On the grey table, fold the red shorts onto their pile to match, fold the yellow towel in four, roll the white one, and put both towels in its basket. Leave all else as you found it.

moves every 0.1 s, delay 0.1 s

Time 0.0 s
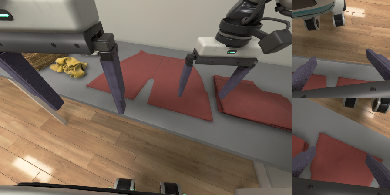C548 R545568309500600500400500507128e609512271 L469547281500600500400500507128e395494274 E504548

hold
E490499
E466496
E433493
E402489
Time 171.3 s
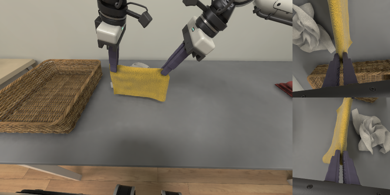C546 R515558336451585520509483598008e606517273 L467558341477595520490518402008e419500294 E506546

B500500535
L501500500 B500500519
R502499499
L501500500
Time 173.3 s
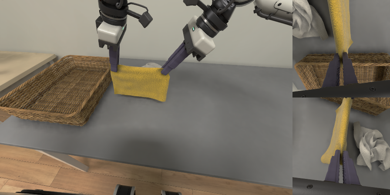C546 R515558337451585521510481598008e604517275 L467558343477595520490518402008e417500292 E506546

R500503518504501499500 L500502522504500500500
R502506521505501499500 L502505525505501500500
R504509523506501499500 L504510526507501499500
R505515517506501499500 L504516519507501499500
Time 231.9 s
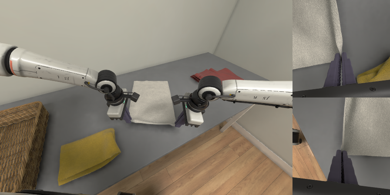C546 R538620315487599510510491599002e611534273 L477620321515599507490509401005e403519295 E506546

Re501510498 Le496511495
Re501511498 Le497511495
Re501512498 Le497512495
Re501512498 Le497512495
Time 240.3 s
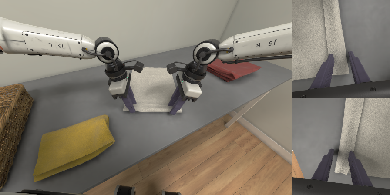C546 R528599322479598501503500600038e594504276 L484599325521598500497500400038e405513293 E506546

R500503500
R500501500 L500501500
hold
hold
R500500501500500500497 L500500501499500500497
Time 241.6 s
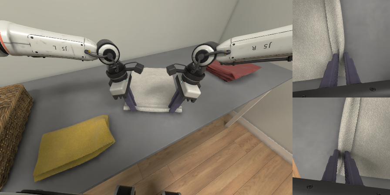C546 R528601324479598501502500600015e594505277 L484601326521598499496500400015e406514294 E506546

R500500503500500500492 L500501502500500500495
R500500502 L500501502
R501501502 L499502503
R501501502
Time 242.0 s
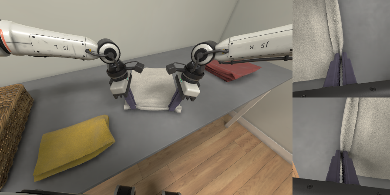C545 R528600325479598500502500600006e593506278 L484600327521598499496500400006e406514294 E506546

R500501502 L500502502
L500502502500499500490
L499502501
hold
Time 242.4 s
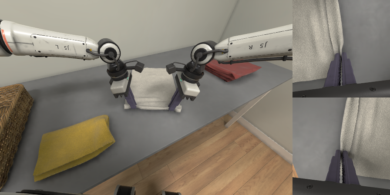C545 R528601325479598500502500600006e593506278 L484600328521598499497500400005e406514295 E506546

hold
hold
L499502501
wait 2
L499502501500500501500
hold
R500501501
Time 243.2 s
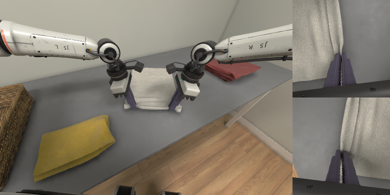C545 R528601325479598500502500600006e593506278 L484600328521598499497500400005e406514295 E506546

hold
hold
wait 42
R500498499502500500500 L499500498501500500500
R500496497503500500500 L499498496503500500500
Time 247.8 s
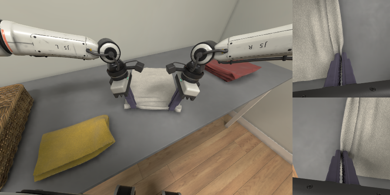C546 R528601325479598501502500600006e593506278 L484600328521598499497500400005e406514295 E506546

R500494494504500500500 L499495494504500501500
R500492492505500500500e508492490 L499493492505500501500
R500491490505500500495e511496490 L499492489504500500500
R500492487503501500500e510496491 L499492486503500500500
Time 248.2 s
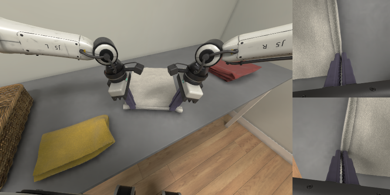C546 R528597322479598507503493600006e595503274 L484598325520598506497507400004e404511292 E506546

R500494485 L499493485
R499495484 L499496483
R499497483 L499497483e496493494
R500497484 L500497484499500500500
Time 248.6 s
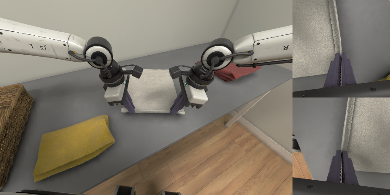C546 R528595316479597509504491600004e599501271 L484595318521598508497509400004e402509289 E506546

R500498488496500500500 L500498488496500500500
R500499493492499500500 L499499494492500500500
R500501499488499500500 L499500500488500501500
R500502503485500500500 L500501503485500501500
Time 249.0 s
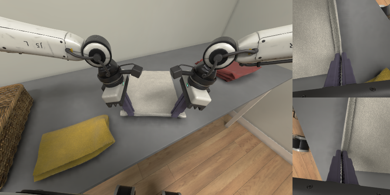C546 R528594311479598499503502600004e599502271 L483594314520598497497497400004e402509290 E506546

R501502505483500500500 L500502505483500501500
R500501506483500500500 L500502506483500500500
R500501506483500500500 L500502506483500500500
R501502507483500501500 L500502506483500501500
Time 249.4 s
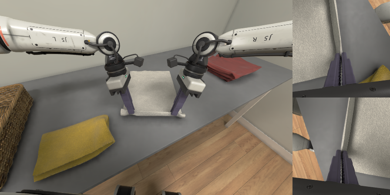C546 R528594313479595476503525597004e595508278 L483595316520595475497475403004e406514294 E506546

R501504508483500501500 L501503507483500501500
R500505507483500500500 L500504508483500501500
R500504507484500500500 L500504507484500501500
R501503506486500500500 L500504506486500501500
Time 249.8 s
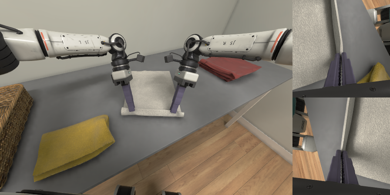C546 R528596317478585452503549587004e585519287 L484596319519585451497450413004e416523301 E506546

R501503505488500500500 L500503504488500500500
R500503504490500500500 L500503503489500500500
R500503503492500499500 L500503503492500501500
R500502502494500499500 L500502502495500501500
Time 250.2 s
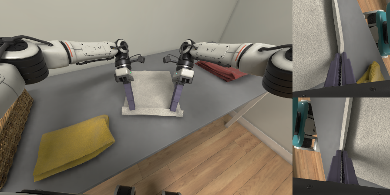C546 R528597319477575438502564577004e573530292 L484597321519575436498436424004e426531304 E506546

L500501501497500500500
R500501500
L500500500
hold
R500500500499500500510 L500500500500500500510
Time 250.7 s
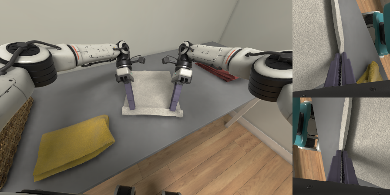C546 R528597319477573436503566575004e568534293 L484598321519573434498433426004e430534305 E506546

R500499500499500501507 L500499501500500500507
R500499501499500501513 L500498502500500500513
R501498505500500500500 L501497505501500500500
R500497508502499500517 L500496508502500500517
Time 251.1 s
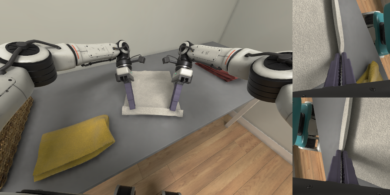C546 R528597320477572435502567574004e567534293 L484597322519573434498433426004e430533305 E506546

R500494510505499500500 L500494510505500500500
R500492511508500499512 L501493511508500500518e497485498
R501491508512500499500 L500491508512500500500
R501490504515500500507e533462489 L500490504515500500507
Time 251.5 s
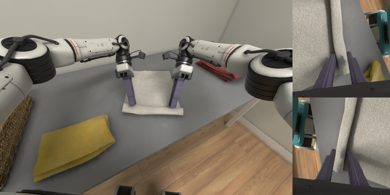C546 R528595324477577440502562579029e566532293 L484595326519578440498439421029e430530305 E506546

R500489502516501500500 L500489502516500500500
R500490502516501500507 L500490501516500499507
R500491500516500500500 L500491500516500499500
R500491497516500499506 L500492497516500499505
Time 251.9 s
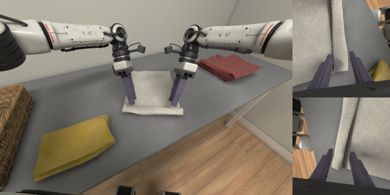C546 R528590325478590463503538592043e583514285 L484590327519591463497463407043e417517299 E506546

R500492494516500499500 L499493494515500499500
R500494492515500500503 L499494492514500499504
R500495491512500500500 L500494491512500500500
R500496490510500500503 L500495491510500500500
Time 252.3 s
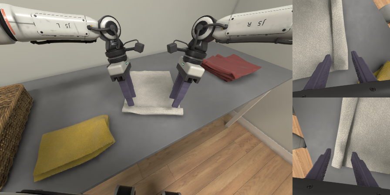C546 R528587323479596484503517598052e591506279 L484587325520596483497483402052e409511295 E506546

R500498492508500500500 L500497492508500500500e490488489
R499498493507499500500 L500499493507500500504e493490491
R500498495505499500500 L499499495505500500500e494494494
R500499496503500500500 L499499496503500500500e496496496
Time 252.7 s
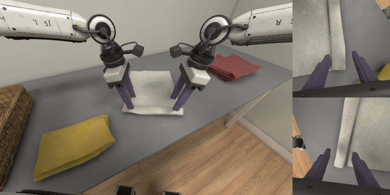C546 R528586319479598497503503600055e596501272 L484586321520598497497497400056e405506290 E506546

hold
hold
hold
hold
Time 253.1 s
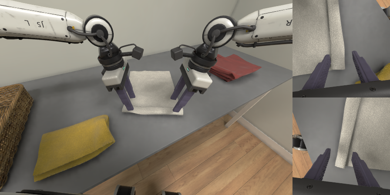C546 R528585318479598500503500600055e597500271 L484585320520598499497500400056e404505289 E506546

R499499501503500501505 L501499502503500498504
R498498504506500502512e504494493 L502497504506500497511
R498496506508500503500 L502496505508500497500
R497495507511500504521 L503496507510501496520
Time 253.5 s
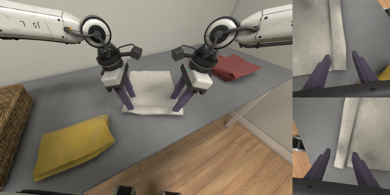C546 R528585319478597504503496600055e598499270 L484585321523597504497505400056e402505288 E506546

R497494508514499504500 L504494509513501494500
R497493509515498505509 L504493509515501494508
R496493509515498505500 L504493508515502494500
R496494508515499505507e512500488 L505494508515502494508
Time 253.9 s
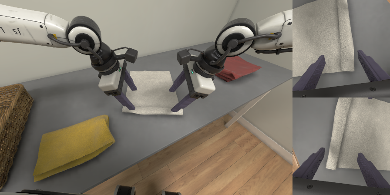C546 R526583323471593523502476597085e603497264 L486583325530593522497524403084e397504284 E506546

R496494507515498505500e515507490 L504494508515502494500
R496494507515498505507e517511491 L504494507515502494507
R496495507515498505500e517515493 L504495506515503494500e490503493
R496495506516497505507e516518495 L504496505515503495506
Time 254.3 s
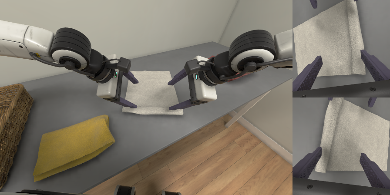C546 R525580326463583543502455589099e609499259 L488580328539582541497546411099e392504280 E506546

R497496505516497504500e517520495 L504496505515503495500
R498496505516497504506e516523496 L503496505515503495506
R497496504516497504500e516526496 L503496504515503495500
R496496503515496504505e515530497 L504496503515504495505
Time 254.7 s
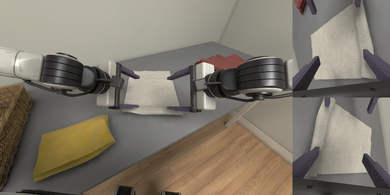C546 R523578328455565561502432574112e618511257 L490578331549565558498568426111e386512278 E506546

R496497502515496503500e516537497 L504497502515504496500e488531501
R496497501515496503505e515539495 L504497501515504496505e488534501
R497498501512496502500e511530495 L503498501511503497500e492526500
R498498501508497501500 L502498500507503498500
